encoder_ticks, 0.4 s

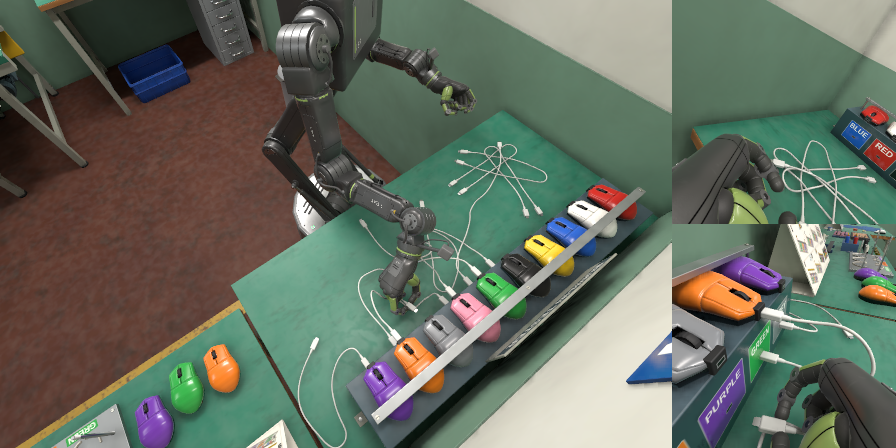R joints 13 13 20 90 -34 -85 105, 442 -552 34, 45 -26 -85, -50 -86 0, 3, tips 18 33 107, 23 56 110, 7 45 63, -10 43 56, -22 42 51. L joints -18 16 -24 128 -15 -40 95, 402 72 95, 50 -72 -47, -82 -57 0, 10, tips 17 -29 106, 17 -65 108, 6 -43 74, -10 -40 66, -21 -39 59. Torso joints 459. Base. Camera 408 -801 855, -24 42 -87, 91 41 -5
2199,2201,2281,3078,1662,1085,3247,3,18,33,107,23,56,110,7,45,63,-10,43,56,-22,42,51,1841,2232,1777,3505,1879,1597,3128,10,17,-29,106,17,-65,108,6,-43,74,-10,-40,66,-21,-39,59,459,0,0,2048

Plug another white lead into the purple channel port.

2201,2202,2280,3070,1663,1091,3249,0,18,41,103,20,47,104,7,45,62,-11,42,56,-21,42,51,1841,2232,1777,3505,1879,1597,3128,10,17,-29,106,17,-65,108,6,-44,74,-10,-40,66,-21,-39,59,459,0,0,2048
